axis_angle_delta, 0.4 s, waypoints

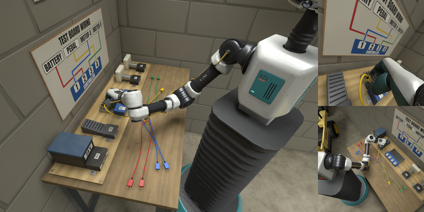R 446 -527 154, 23 -36 -90, -13 -93 34, 7, tips 14 32 124, 16 61 125, 6 45 63, -10 43 55, -22 42 50. Base. Camera 700 128 782, -50 -54 -68, -77 64 6

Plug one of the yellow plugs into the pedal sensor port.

position: -0.9 4.0 -1.1; rotation: 0.06 -0.70 -0.71 27.5; gripper: 0.0; thumb: 0.3 1.7 -0.5; index: 0.2 -1.5 -0.5; middle: 0.0 0.0 0.0; ring: 0.0 0.0 0.0; little: 0.1 -0.1 0.0
base: 0.0 0.0 0.0
